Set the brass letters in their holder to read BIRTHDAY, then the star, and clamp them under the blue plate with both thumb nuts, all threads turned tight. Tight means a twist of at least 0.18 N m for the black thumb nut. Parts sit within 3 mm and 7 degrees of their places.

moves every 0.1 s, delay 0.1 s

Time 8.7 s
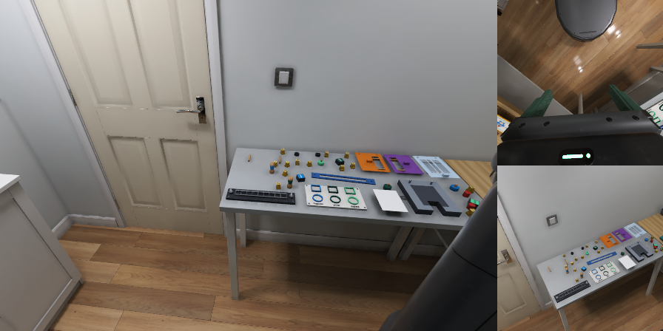C534 R622619317500600500429500571110e552514278

hold
B503501501
B510504503
R500500501 B520508505
B530512507
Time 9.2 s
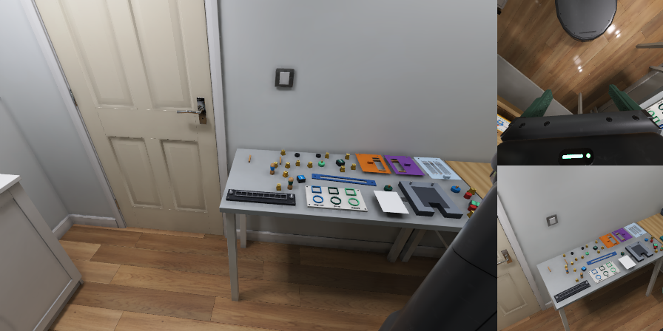C534 R623618317500600500429500571110e553514279

B539516510
B546519512
B553522513
B558524515
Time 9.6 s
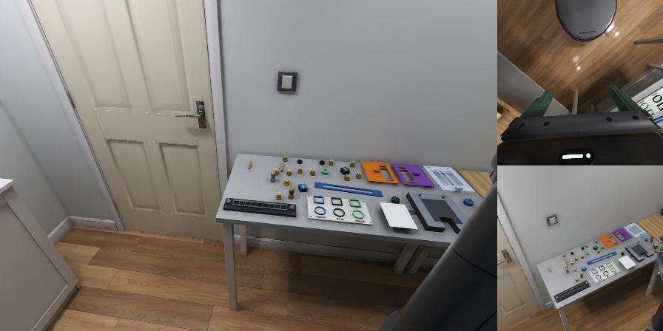C534 R623618317500600500429500571110e551514275

B561526516
B562526516
B562526516
B561526516
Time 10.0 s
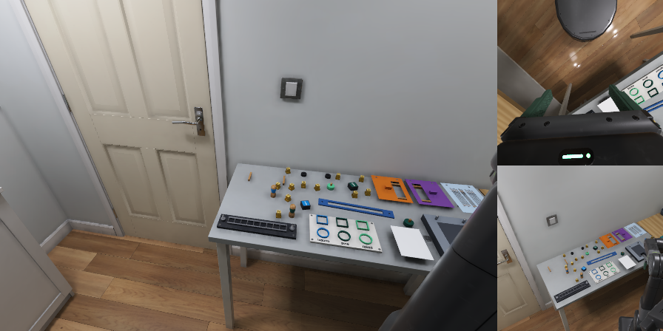C534 R622619317500600500429500571110e552514278

B558525515
B553522513
B547519512
B539516510
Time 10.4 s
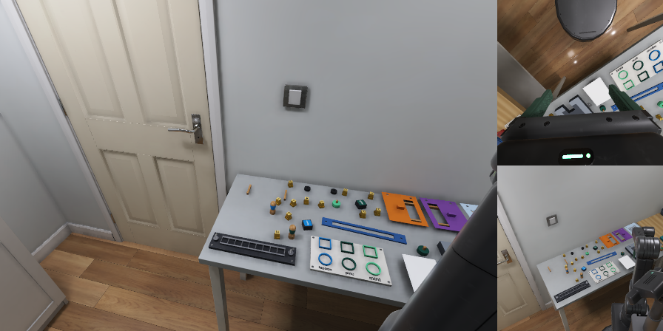C534 R622619317500600500429500571110e551514275

B531513508
B521509506
B511505503
hold
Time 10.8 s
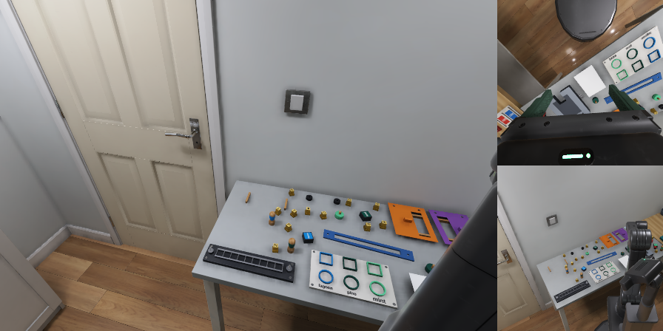C535 R622619316500600500429500571110e552514277

hold
hold
hold
hold
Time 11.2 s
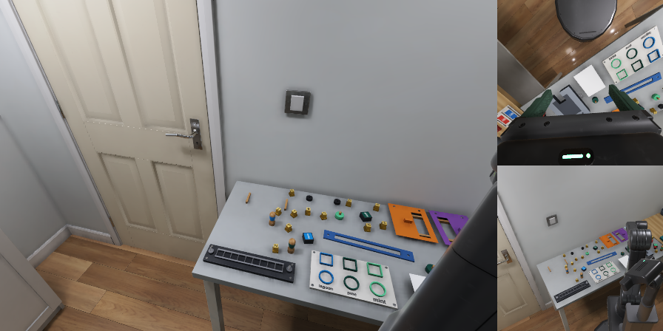C534 R623618317500600500429500571110e552514278

hold
hold
R497500501500500500460
R492501503500499500460
R480504508500498500460
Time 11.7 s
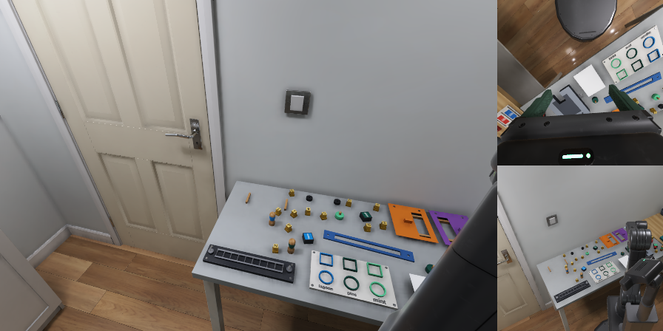C534 R622619317500600500429500571110e552514278

R468506513500498500500
R456508518500497500500
R449510521500496500460
R446511523501496500460
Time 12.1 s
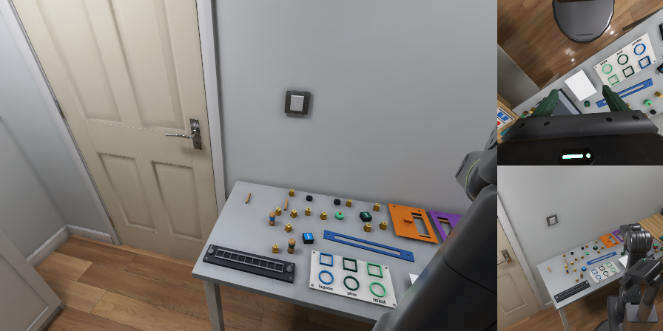C534 R610621322500600500427501568075e547513275

R444511524501496501460
R444511524500496501460
R444511523500496501480
R444511523500496501500
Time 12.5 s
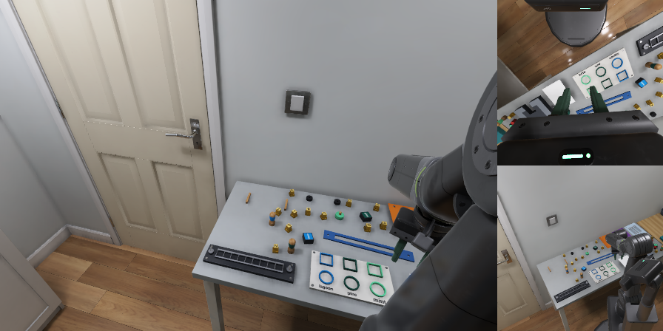C534 R586626333501600500423501564029e543513272

R445511524501496501500
R445511524501496501500
R446511523500496501500
R453510520500496501500
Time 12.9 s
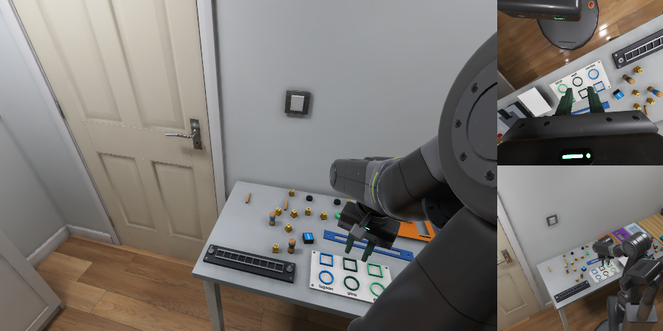C534 R566630341501600500420501560028e541513275

R462508517501497501500
R476504511501498501500
R488502505
hold
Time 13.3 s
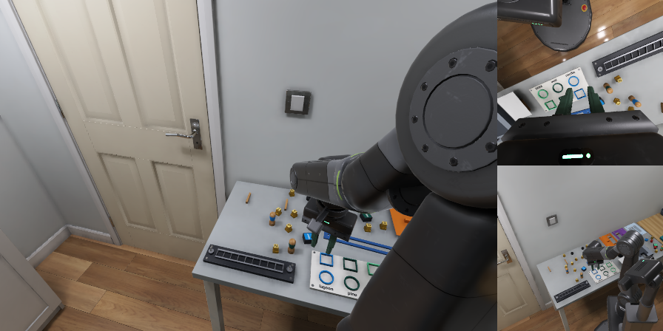C534 R547634350501600500417501556028e539513281

hold
R500499500
hold
hold
R501500500
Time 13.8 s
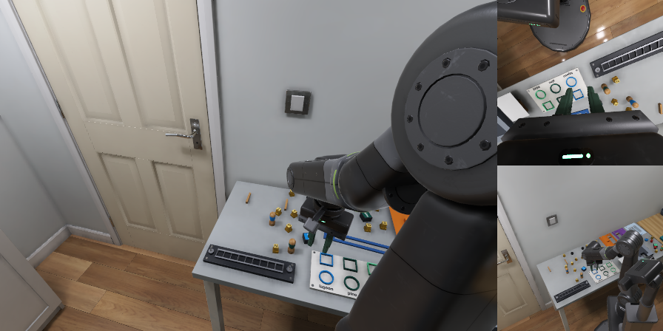C534 R545634350500600500417500555028e539514282

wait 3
R501500503500501500500
R501500508500503500500
R501500521501506499500
R501500536501510499500
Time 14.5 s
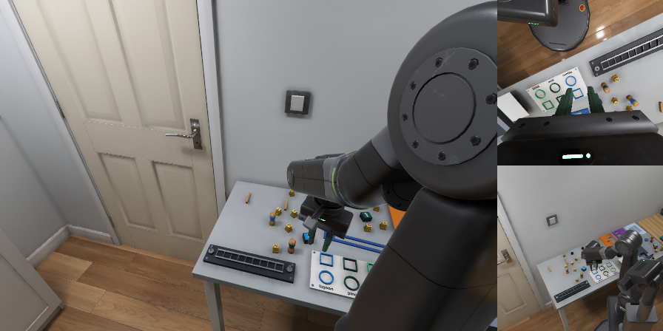C534 R546634352500600500418500557028e539514284

R502500551502513499500
R502500561502514499500
R502500565503514499500
R501501566503515499500
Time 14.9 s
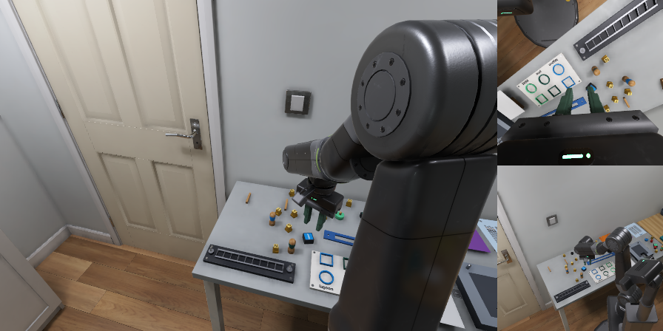C534 R546634372502600502429500570028e537517300

R501505565503515499500
R502512566504515499500
R502521566504514499500
R502527566504514499500
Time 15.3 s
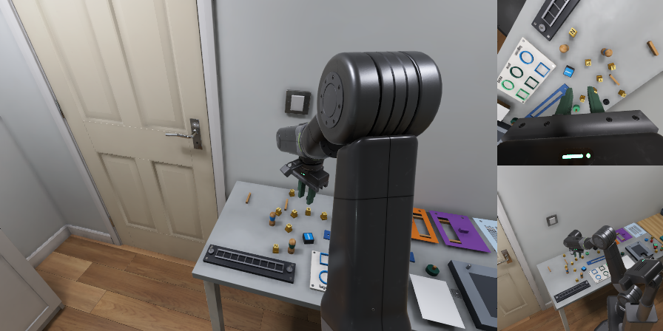C534 R547637401504600505446498584028e536527321

R502531566504515499500
R501531565504515499500
R501531562504514500500
R501531556505513500500
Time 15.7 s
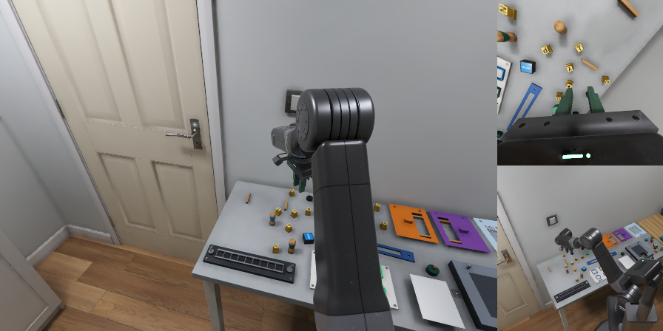C535 R548650429507599508466495594028e534545344

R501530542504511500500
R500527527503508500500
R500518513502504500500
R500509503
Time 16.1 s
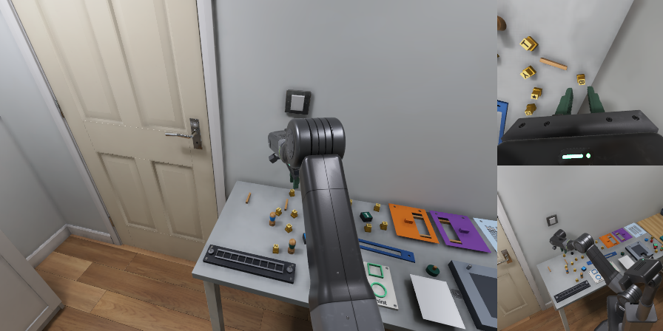C535 R548663448509599511482491598028e534564359

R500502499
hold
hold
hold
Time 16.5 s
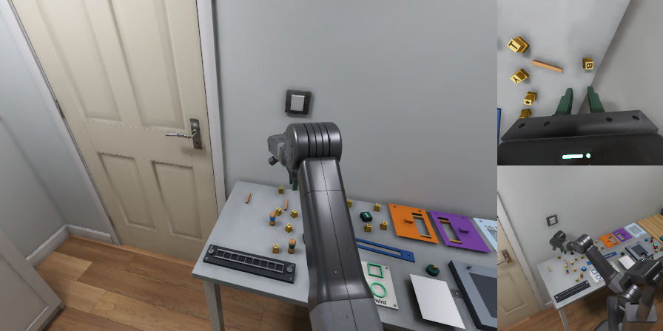C535 R548666449509599512483490598028e534566360

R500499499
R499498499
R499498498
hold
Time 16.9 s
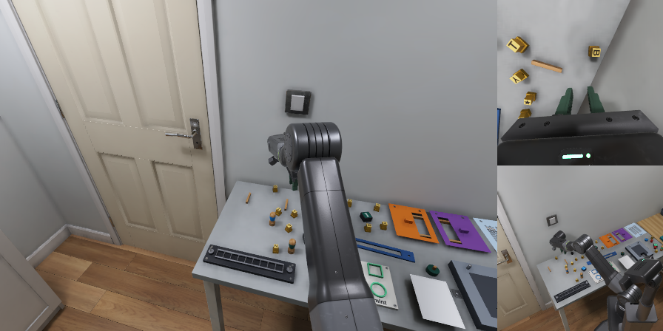C535 R548666449509599512482490598028e533566360

hold
hold
R497499500500501500500
R492499502501502499500
R481499506503504497500
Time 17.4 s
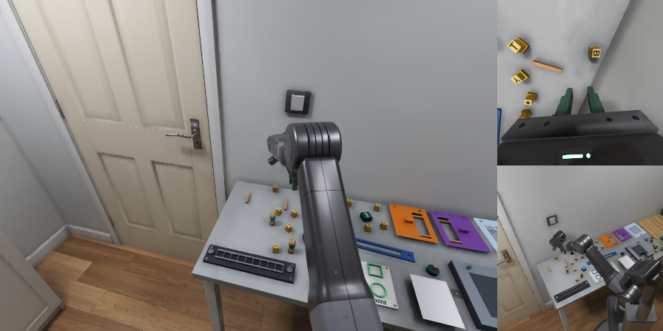C535 R547665449509599512483490598028e533566360

R472498510504506495500
R467498512505508495500
R469500511505507495500
R478504507504505497500
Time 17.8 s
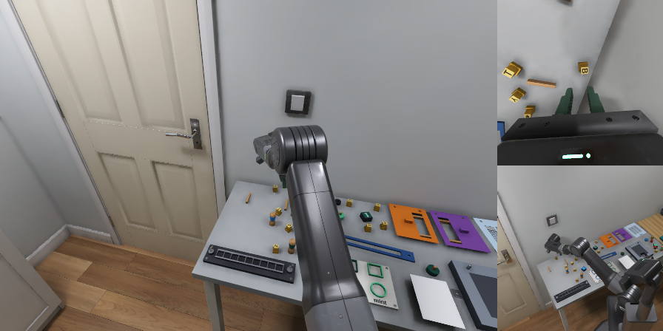C535 R537665453516598516491486599028e526568361

R488509503502503498500
R496512501
R499514500
R500511499
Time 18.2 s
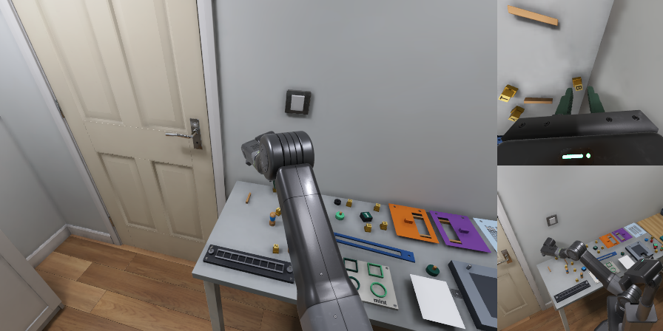C535 R531668456520596518495483598028e521573362

R500508499500500500472
R500504499
hold
hold
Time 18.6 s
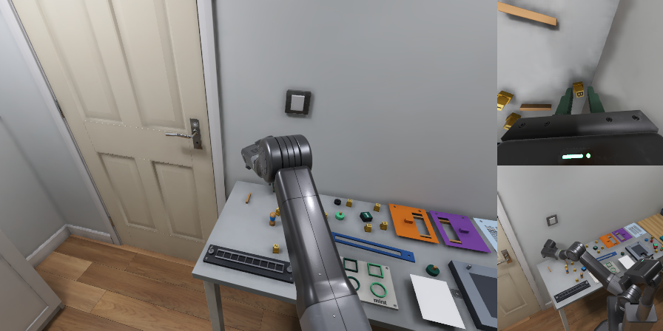C535 R531673456520596518495483598028e521575363

hold
hold
hold
R500495498
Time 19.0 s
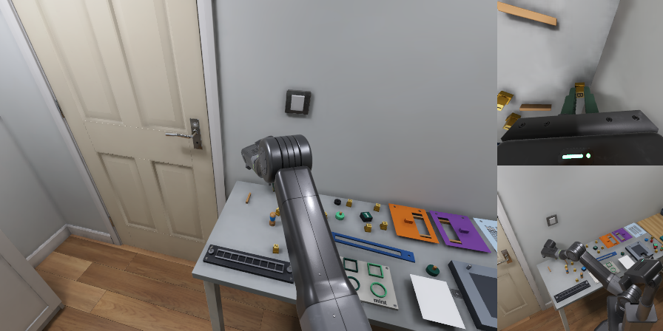C535 R531673456520596518495483598014e521575363

R500488498
R500473498
R498461496
R493456488500501501500
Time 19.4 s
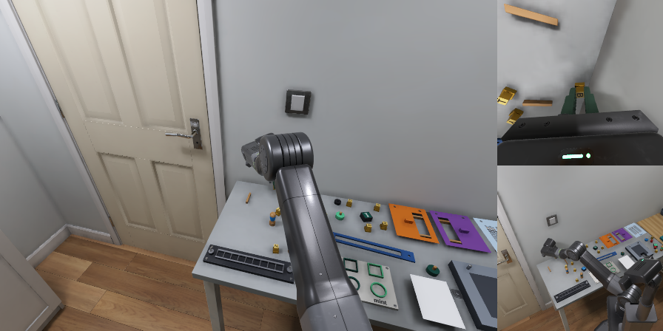C535 R531668456520596518495483598014e521572362

R486459477499503501500
R478471464498505501500
R471485453497505500500
R467495446496505500500
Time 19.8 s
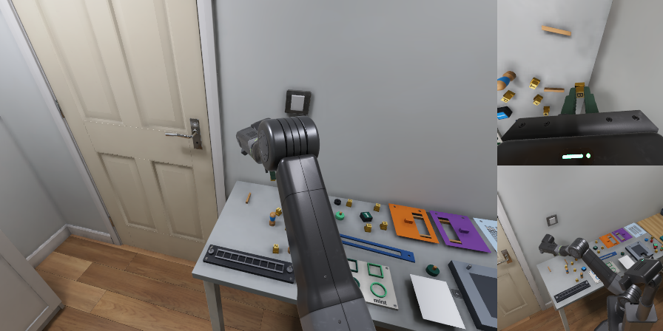C535 R526653449520597517498483599014e519559353

R466497443496506501500
R466499442496506501500
R465499442496506501500
R465500443496506500500
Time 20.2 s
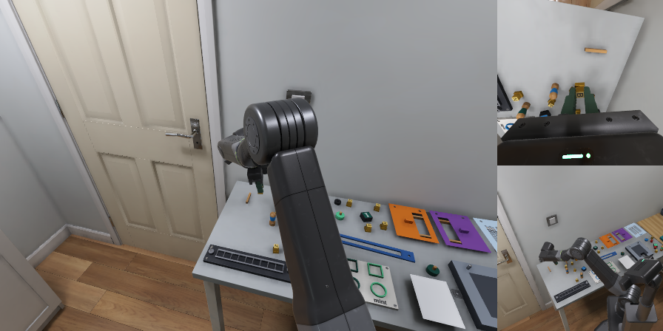C534 R511651424520598509507489599014e513546340

R465499443496506500500
R465499443496506501500
R465501443496506501500
R466508444496506500500
